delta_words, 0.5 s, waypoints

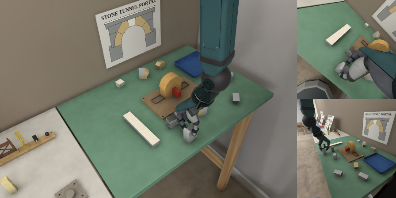R 104 613 491, 15 95 -28, -60 31 74, 11, tips 15 28 124, 16 65 125, 6 43 69. Base. Camera 655, -4 69 73, 100 5 0

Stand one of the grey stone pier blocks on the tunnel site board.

R left 4 up 26 away 5 tipaway 1 ccw 1 close 11t500505499i500497499m500500501 B500500500
